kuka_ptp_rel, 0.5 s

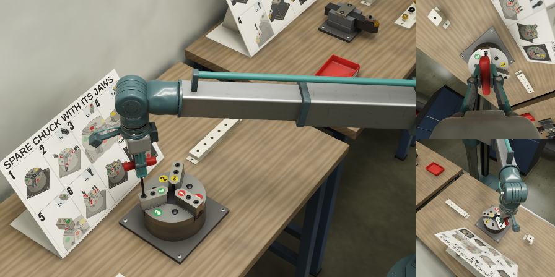R joints 49 96 240 240 0 -96 167, 668 -701 235, 0 0 -100, -59 -81 0, 14. Torso joints 687. Base. Camera 1376 56 1390, -55 -43 -72, -61 79 -1

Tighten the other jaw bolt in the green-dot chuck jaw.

PTP_REL {A1 0.00, A2 -0.06, A3 0.6, A4 0.6, A5 -0.03, A6 -0.05, A7 -62.20}
GRIP(0.0)
